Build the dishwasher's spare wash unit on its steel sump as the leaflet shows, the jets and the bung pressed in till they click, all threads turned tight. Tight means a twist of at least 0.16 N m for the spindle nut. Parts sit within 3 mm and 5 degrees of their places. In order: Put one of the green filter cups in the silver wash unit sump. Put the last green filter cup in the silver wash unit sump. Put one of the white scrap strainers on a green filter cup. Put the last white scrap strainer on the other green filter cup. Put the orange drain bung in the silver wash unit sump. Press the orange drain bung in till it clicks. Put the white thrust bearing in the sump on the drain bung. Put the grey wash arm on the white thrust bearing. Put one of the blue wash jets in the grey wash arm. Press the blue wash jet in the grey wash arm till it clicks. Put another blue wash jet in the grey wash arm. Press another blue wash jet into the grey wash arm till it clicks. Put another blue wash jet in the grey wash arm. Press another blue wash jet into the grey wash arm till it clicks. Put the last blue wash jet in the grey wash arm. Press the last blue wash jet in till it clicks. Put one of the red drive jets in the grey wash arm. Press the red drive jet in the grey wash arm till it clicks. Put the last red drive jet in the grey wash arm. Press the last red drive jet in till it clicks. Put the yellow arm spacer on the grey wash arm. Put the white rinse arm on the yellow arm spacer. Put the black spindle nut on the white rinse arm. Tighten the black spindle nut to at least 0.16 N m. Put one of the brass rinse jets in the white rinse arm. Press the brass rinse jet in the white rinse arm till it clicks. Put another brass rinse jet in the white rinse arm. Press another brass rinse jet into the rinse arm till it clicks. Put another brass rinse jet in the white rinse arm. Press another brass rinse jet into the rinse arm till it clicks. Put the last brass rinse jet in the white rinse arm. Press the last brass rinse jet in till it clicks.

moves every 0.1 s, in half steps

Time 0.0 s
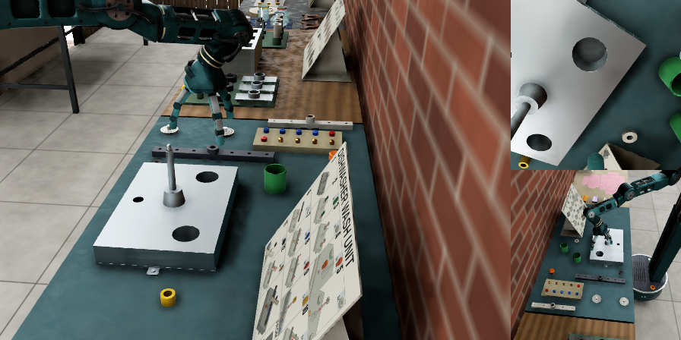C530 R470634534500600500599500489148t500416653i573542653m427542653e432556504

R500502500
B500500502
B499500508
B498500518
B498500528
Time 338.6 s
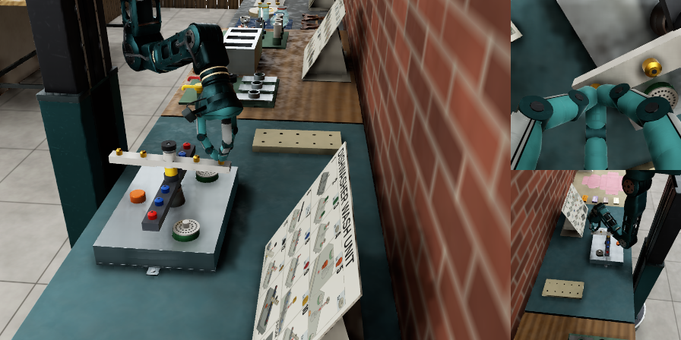C530 R480635501501600498460502592000t500493652i507504654m493504653e432598565

R501534503
hold
R501534503
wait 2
R501522503
R501510503
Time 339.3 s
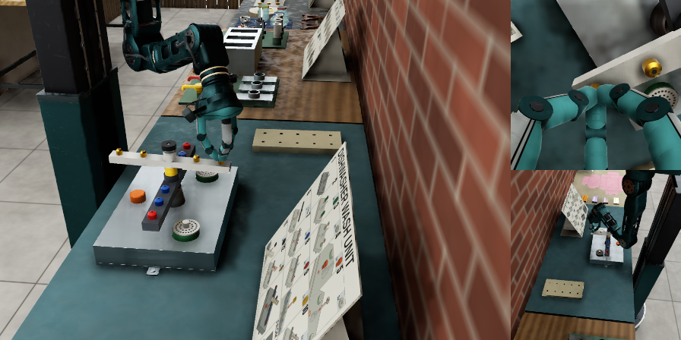C530 R480635501501600498460502592000t500493652i507504654m493504653e432598565

R501494503
R501482503
R502482501
hold
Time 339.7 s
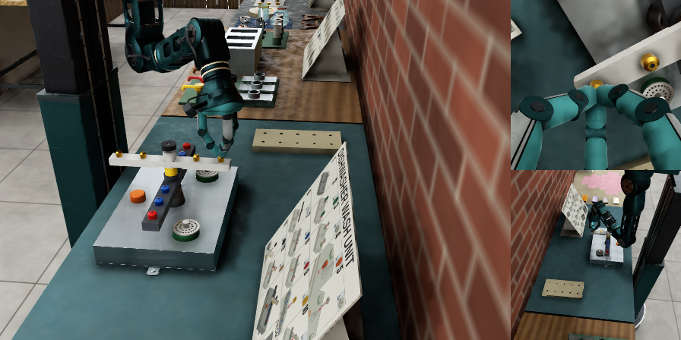C530 R480632501500600500460500592000t500493653i506504654m493504653e432598564

Rt500508496i489494493m509495495
Rt500509495i488493492m510494494
R499500497
R496488494500504500500t500498498i498499496m501499497
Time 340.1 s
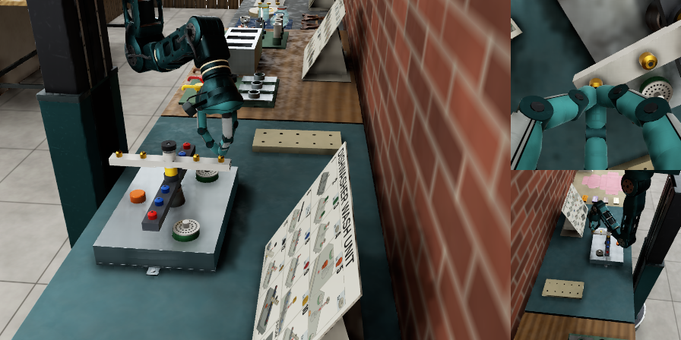C530 R480632501500600500460500592000t500493653i506504653m493504653e433598564

R491472490500508500500t500478501i517510500m483510501
R478456477499516502500t500466500i530517499m471517500
R462448463499526502500t500469500i529517500m472516501
R443440452499538502500i519511500
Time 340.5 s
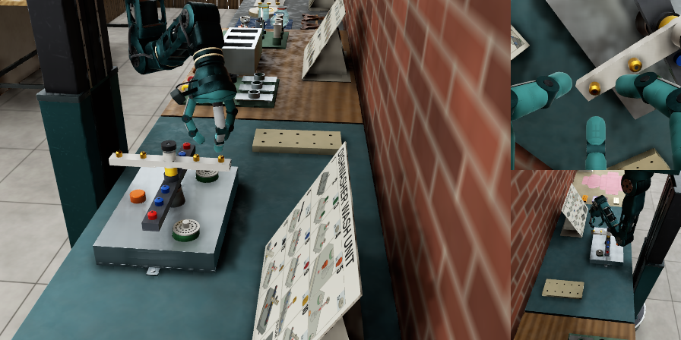C530 R475623497499600500471500596054t500463653i529517653m470517653e436598560

R429436449499546502500
R421438455499552502500
R418444462499552502500
R426454474500546500500
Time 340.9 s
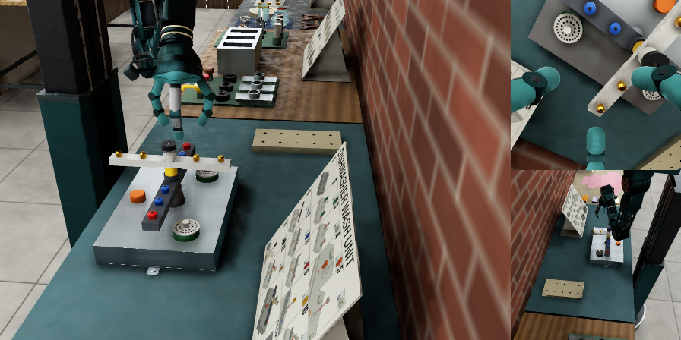C530 R459610487499600500506500600070t500457652i537522653m463521653e441597550

R440462483500538500500
R457474489500528500500
R473484493500518500500
R486494497502510501500
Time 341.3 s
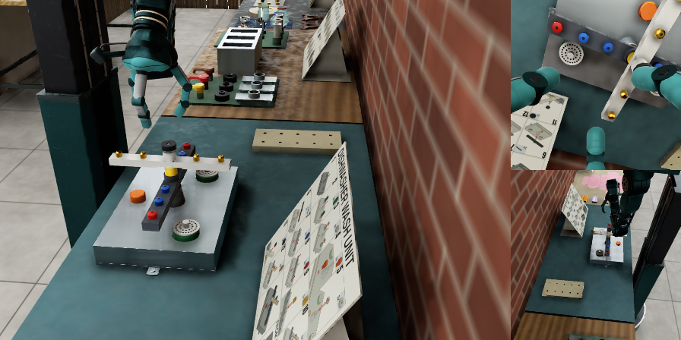C530 R450604485500600500527500596070t500457652i537522653m463521653e441596543

hold
hold
hold
hold
